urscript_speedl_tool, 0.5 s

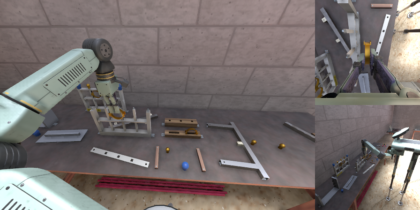R -199 294 399, 1 100 0, -5 0 -100, 11. Base. Head 4 35. Camera 558, 0 57 82, 100 0 0

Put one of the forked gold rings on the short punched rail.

speedl(in_tool([-0.096, -0.056, -0.024, -0.01, 0.00, 0.02]), a=5)
rq_move(255)
set_base([0.000, 0.000, 0.000])
set_head([0.00, 0.00])
